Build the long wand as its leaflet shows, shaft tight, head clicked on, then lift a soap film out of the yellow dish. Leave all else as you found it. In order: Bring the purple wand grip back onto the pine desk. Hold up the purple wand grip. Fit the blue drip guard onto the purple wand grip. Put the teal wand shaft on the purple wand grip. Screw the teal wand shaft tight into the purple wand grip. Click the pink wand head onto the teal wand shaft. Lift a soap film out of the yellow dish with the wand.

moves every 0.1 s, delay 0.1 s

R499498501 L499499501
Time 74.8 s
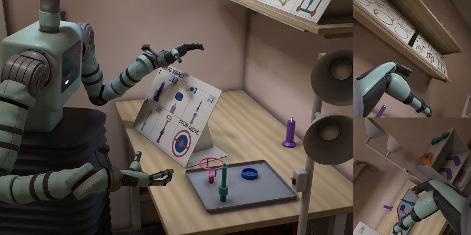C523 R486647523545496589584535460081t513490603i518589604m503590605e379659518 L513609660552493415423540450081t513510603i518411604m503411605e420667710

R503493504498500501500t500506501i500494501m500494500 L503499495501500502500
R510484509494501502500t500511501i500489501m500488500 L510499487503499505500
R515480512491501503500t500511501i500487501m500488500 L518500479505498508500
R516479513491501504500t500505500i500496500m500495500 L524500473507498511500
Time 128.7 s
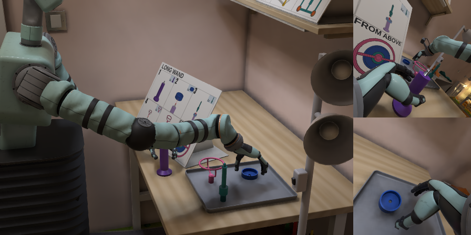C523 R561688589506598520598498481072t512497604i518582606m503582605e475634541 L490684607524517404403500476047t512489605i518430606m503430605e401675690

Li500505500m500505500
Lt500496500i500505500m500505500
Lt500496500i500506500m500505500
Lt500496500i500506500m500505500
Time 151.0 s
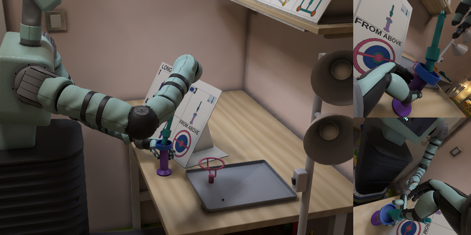C523 R489647608499600496427502568033t513517605i518562605m503562605e477621533 L490684607524517404403500476023t511479604i517444605m502444605e401675689

R505484510494516503500
R508484510494515503500
R510484511493515503500
R512485512493515504500
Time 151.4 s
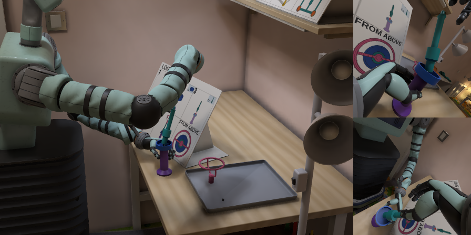C523 R492641612492599487445506584034t513516605i518562605m503562605e479615536 L490684607524517404403500476023t511479604i517445605m502444605e401675689

R514487511493514505500
R515490509492513505500
R514495507491513505500
R509499505491511505500
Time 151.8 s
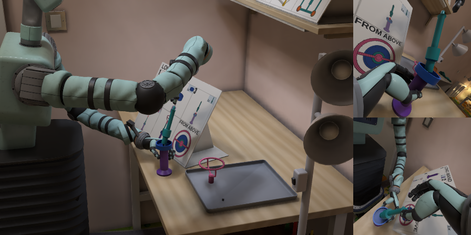C523 R498636616480596478464514592034t513516605i518563605m503562605e481607543 L490684607524517404403500476023t511479604i517445605m502444605e401675689

R504502502493508503500
R501503500496505502500
hold
hold
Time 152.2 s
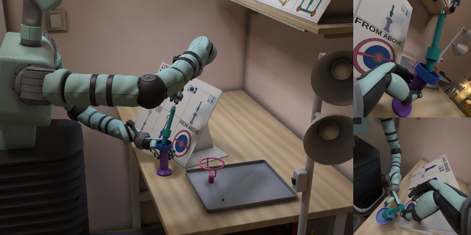C523 R500637617473592472473521594034t513516605i518563605m503562605e482605547 L490684607524517404403500476023t511479604i517445605m502444605e401676689

hold
R498506498
R496514495
R495517494
R495516494
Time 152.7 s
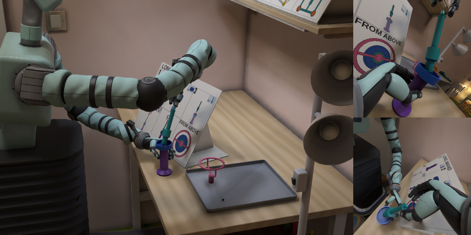C523 R499640616473592472473520594034t513516605i518563605m503562605e482607546 L490684607524517404403500476023t511479604i517445605m502444605e401675689

R495515495
R496513496
R498507497
R499502499
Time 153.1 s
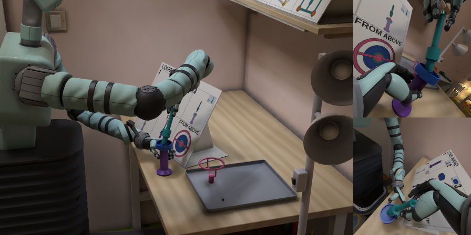C523 R497647613473592472473520594034t513516605i518563605m503562605e481611542 L490684607524517404403500476023t511479604i517445605m502444605e401675689

hold
Rt500504500i500497500m500497500
Rt500507500i500494500m500495500
R499499500m500495500
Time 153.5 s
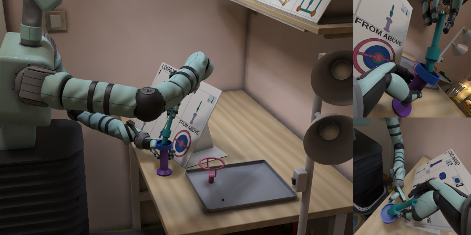C523 R497648613473592472473520594030t513518605i518561605m503561605e481612542 L490684607524517404403500476023t511479604i517445605m502444605e401675689

Rt500506500i500494500m500495500
Rt500505500i500494500m500495500
Rt500504500i500494500m500495500
Rt500505500i500494500m500495500
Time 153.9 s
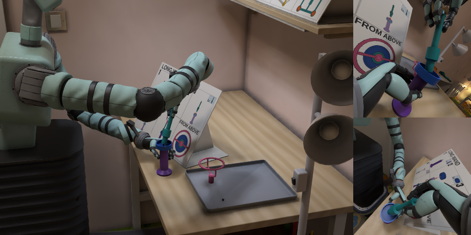C523 R497648613473592472473520594016t513525605i518553606m503555605e481612542 L490684607524517404403500476023t511479604i517445605m502444605e401675689

Rt500505500i500494500m500495500
Rt500505500i500494500m500495500
Rt500500499i500499500m500495500
Rt500504499i499496499m500499500
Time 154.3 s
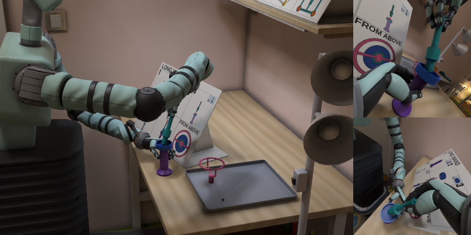C523 R497648613473592472473520594008t513528605i518549606m503549606e481612542 L490684607524517404403500476023t511479604i517445605m502444605e401675689

Rt501510497i499493498m500499499
Rt501514496i499492497m500498498
hold
Ri500492497m500496498
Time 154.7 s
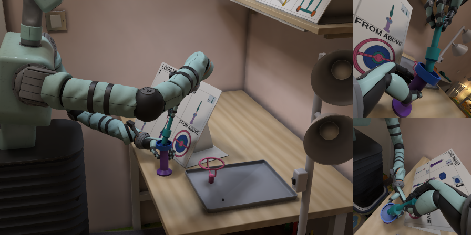C523 R497648613473592472473520594007t513529605i518548606m503549605e481612542 L490684607524517404403500476023t511479604i517445605m502444605e401675689

hold
Ri499491497
Rt501512496
hold
Rt501513496m501495498
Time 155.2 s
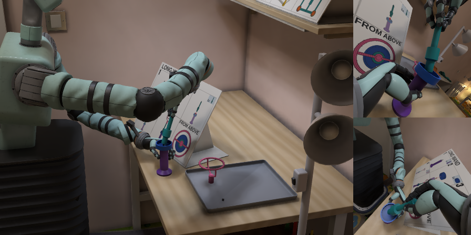C523 R497648613473592472473520594006t512530605i518547606m503549605e481612542 L490684607524517404403500476023t511479604i517445605m502444605e401675689

hold
Rt502513496
R500499500
Ri499491497
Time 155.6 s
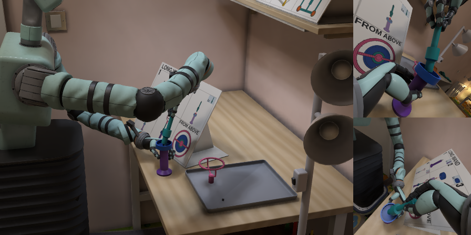C523 R497648613473592472473520594006t512530605i518547606m503549605e481612542 L490684607524517404403500476023t511479604i517445605m502444605e401675689

Rt502514495i499491496
hold
hold
R496497497503500497500
R493496494506500493500t502515495i500490497m500494498
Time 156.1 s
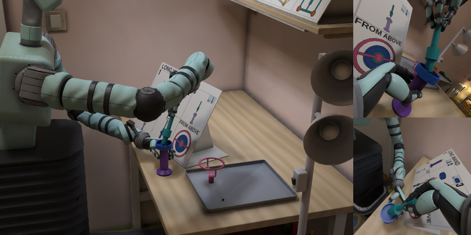C523 R497648613473592472473520594005t513530605i517547605m503549605e481612542 L490684607524517404403500476023t511479604i517445605m502444605e401675689

R492496492508500492500
R491495492508500492500
R491496492508500491500
R491497492508500491500
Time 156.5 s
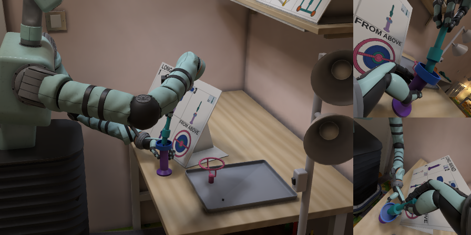C523 R494647610484597482475513596005t513531605i519546606m503549606e478614532 L490684607524517404403500476023t511479604i517445605m502444605e401675690

R491498491508500492500
R491498492508500492500
R492498493507500493500
R493498494506500495500
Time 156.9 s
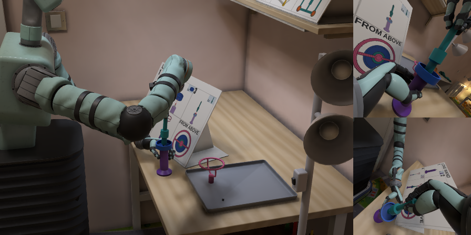C523 R491646607498600495476504597005t513531605i519546606m502549606e473618522 L490684607524517404403500476023t511479604i517445605m502444605e401675690

hold
hold
R499499501500500500500t501514495i498491496m501493497
hold
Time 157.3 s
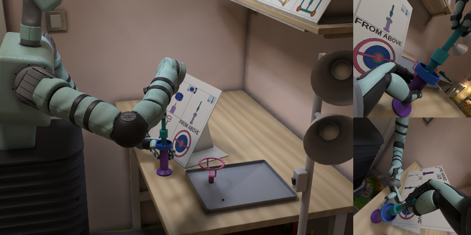C523 R489646605503600501476500597005t513531605i519546606m502549606e471619518 L490684607524517404403500476023t511479604i517445605m502444605e401675690

hold
R500502500
R501504499
R500502500
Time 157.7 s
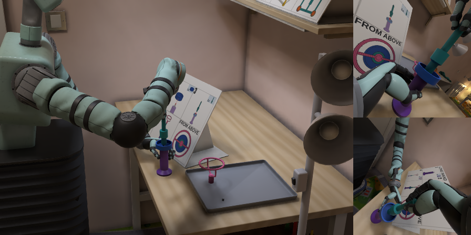C523 R489647605503600501476500597005t513531605i517547606m503549606e470620518 L490684607524517404403500476023t511479604i517445605m502444605e401675690

R500500500500500500500
hold
hold
R500500500499500502500t501517494i499488495m501492496
R500500500499504503500t501517493
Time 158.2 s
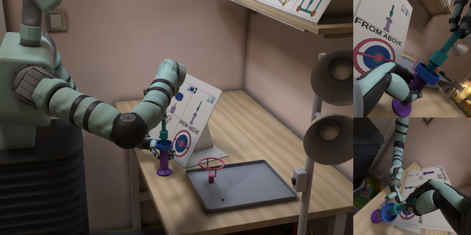C523 R489647605503600501476500597005t513531605i517547606m503549606e470620517 L490684607524517404403500476023t511479604i517444605m502444605e401675689

R501501501499523502500
R500501501499544500500i500488495e492493485
R500501501500552499500 Lt504456475m502518491
R500501501500554500500
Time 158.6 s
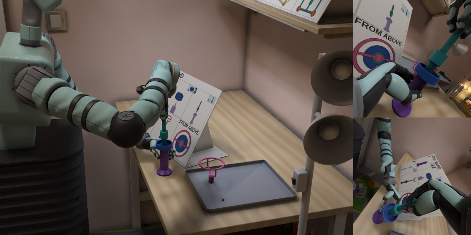C523 R489647606500600499511501599004t512531604i517546605m503549605e469618514 L490684607523517404403500476023t511479604i517444605m502444605e401675689

R501500501500555500500
R502500502500555499500e515490522
R501500502500555499500i498491496
R501500501500554499500
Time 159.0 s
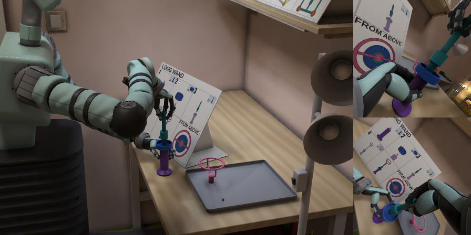C523 R490648606499600500581501559004t511531604i518544605m503549605e472612518 L490685607524517404403500476023t512479604i517444605m504444605e401675689

R502500501499554499500
R502500500499552499500t505518493i499492497m501491496
R500500501499540499500e506445543
R498501501498527500500e493419543
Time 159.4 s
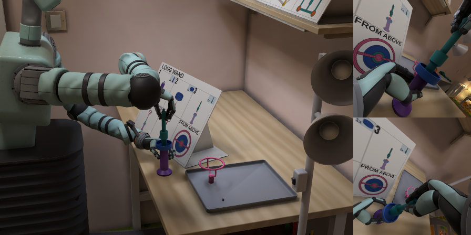C523 R490648607499600501598501481004t510530604i517544605m503550605e480598537 L490685607523517404403500476023t512479604i517444605m504444605e401675689

R499501499499523501500e475405553
R501499497500522500500e465419556
R502499497499523500500e463443557
R501500497499534500500e460461565
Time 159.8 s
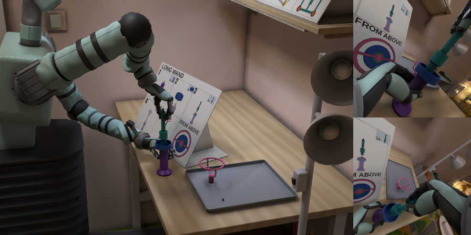C523 R490648607500600500584500446004t511531604i517543605m503550605e471561559 L490685607523517404403500476023t512479604i517444605m504444605e401675689

R502499497500544500500t504515495i500495498m501492497e461478567
R502499499500532499500t502506498i500498499m500497499e476493543
Rt500500499i500501500m500501500
Rt500499500i500502500
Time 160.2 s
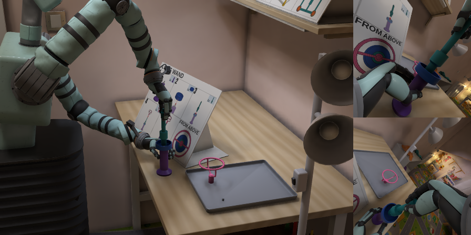C523 R491648607500600500546500411004t511530604i517543605m503550605e456550583 L490685607523516404403500476023t512479604i517444605m504444605e401675689

R499499498500500500500t500499500i500503500m500502500
Rt501499500i500503500m500503500
Rt501497500i500507501m500505500
Rt502494499i500512500m500506500
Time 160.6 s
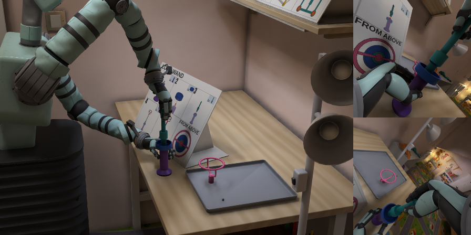C523 R491648606500600500544500410010t510526605i517546605m503552605e456550584 L490685607523517404403500476023t512479604i517444605m504444605e401675689

Ri500510500m501503500
Rt501497500i500505500
hold
Rt500501501
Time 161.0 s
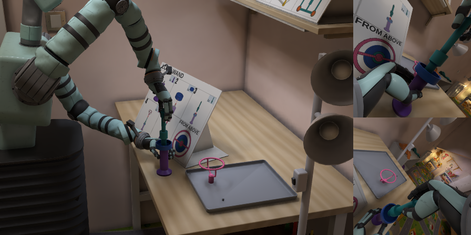C523 R491648606500600500544500410023t512521604i517557605m504557605e456550584 L490685607523517404403500476023t512479604i517444605m504444605e401675690

hold
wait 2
R500499499500477500500
R500499499500454500500
R498499499500447500500
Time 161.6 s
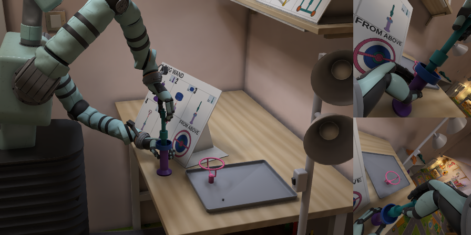C523 R491648606500600500565500424022t512522605i517556605m504557605e456549582 L490685607523517404403500476023t512479604i517444605m504444605e401675689

R498499499500446501500e520504444
R498499500501445501500e531522424
R500499499502446500500
R500499498501446500500
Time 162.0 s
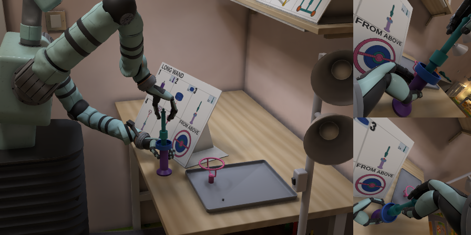C523 R491648606499600499600501497022t512522605i517556605m504557605e463550558 L490685607523517404403500476023t512479604i517445605m504444605e401675689

R499499499501446500500
R499499499501448500500e499524446
R499499498501451501500t500503500i500499500m500499500
R500499499501461500500t500506500i500496500m500495500
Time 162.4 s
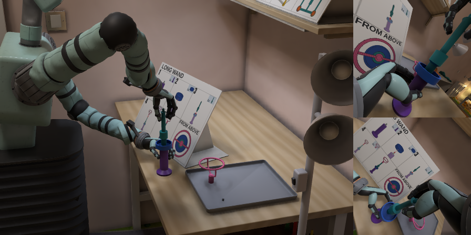C523 R490648606499600498572502570022t512522605i517556605m504557605e465560532 L490685607524517404403500476023t512479604i517444605m504444605e401675690

R500498501502474500500t500506500e494486509
R498499501501481501500t500506500i500496500m500495500
R500499501500483500500t500506500i500496500m500495500
R502499501500484499500t500502499i500496500m500495500
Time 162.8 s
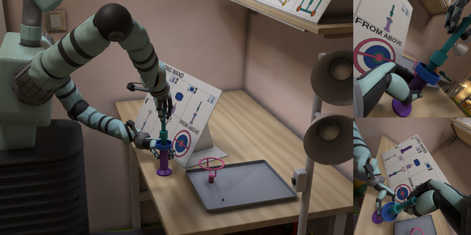C523 R490648606500600500539500592011t512528605i517552605m504551605e462555534 L490685607524517404403500476023t512479604i517444605m504444605e401675690

R500499499500483500500t500501499i500499500m500495500
R500499498500473500500i500501500m500495500
R499499499500457500500m500495500 Lt504456475m500517492
R499499499500448501500t500506498i500496499m500499499
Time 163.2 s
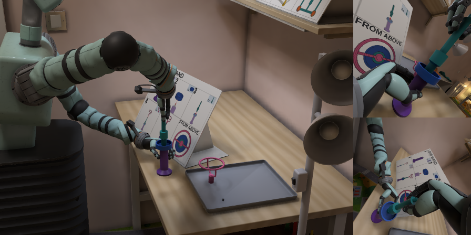C523 R491648606500600499503501600008t513528605i518552606m504545605e467570523 L490685607524517404403500476023t512479604i517444605m504444605e401675690

R498499500501445501500t501511497i500491497m500499498e521542515
R497499501501445501500t502517494i499487496m500497497e521539524
R498499500500446501500t502517494i499487496e520531534
R499499500500475500500
